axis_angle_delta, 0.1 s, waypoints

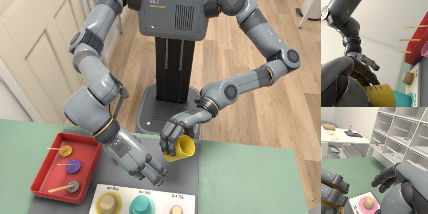R 719 32 174, -16 38 -91, 72 67 15, 74, tips 17 2 124, 28 92 125, 6 92 125, -13 40 67. L 651 82 140, 74 -17 -65, -33 75 -58, 45, tips 17 -12 124, 26 -72 124, 6 -74 124, -15 -70 121. Camera 976 98 752, -60 -10 -79, -17 99 0

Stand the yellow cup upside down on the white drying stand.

right position: -1.4 1.3 0.6; rotation: 0.21 0.83 -0.52 29.9; gripper: 7.4; thumb: 0.0 -0.1 0.0; index: 0.0 0.0 0.0; middle: 0.0 0.0 0.0; ring: 0.0 0.0 -0.1
left position: 1.1 2.9 2.1; rotation: -0.91 0.10 0.40 28.9; gripper: 3.0; thumb: 0.0 -1.8 -0.2; index: -0.1 1.0 -0.2; middle: 0.0 0.6 -0.1; ring: 0.0 0.3 -0.1
